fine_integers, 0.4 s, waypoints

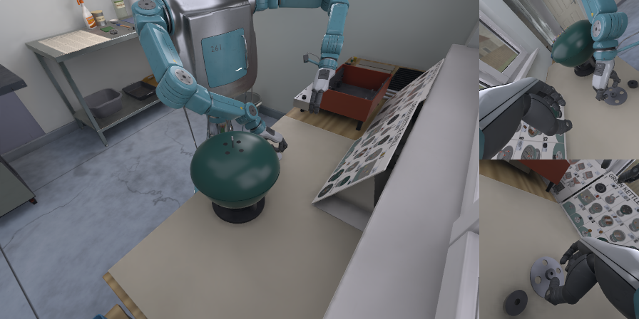R 412 -2 814, 0 0 -100, 72 69 0, 20, tips 17 23 107, 17 71 108, 6 44 74. L 480 140 1002, 5 -9 -100, -54 84 -10, 30, tips 15 -24 125, 24 -69 126, 6 -69 125. Base. Camera 947 -547 1492, -60 42 -68, 61 79 -5
41238,-216,81390,-12356,-28864,73,1998,1675,2260,10673,1669,7145,10763,627,4373,7404,48026,14042,100169,-8786,29852,-1503,3012,1487,-2417,12478,2428,-6927,12556,625,-6930,12537,0,0,0

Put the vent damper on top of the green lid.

41238,-216,78390,-12362,-28866,54,2018,1666,2241,10672,1673,7191,10755,626,4374,7415,48134,14023,100062,-8696,29911,-1528,2978,1489,-2449,12473,2431,-6922,12558,663,-6982,12527,11,-40,0
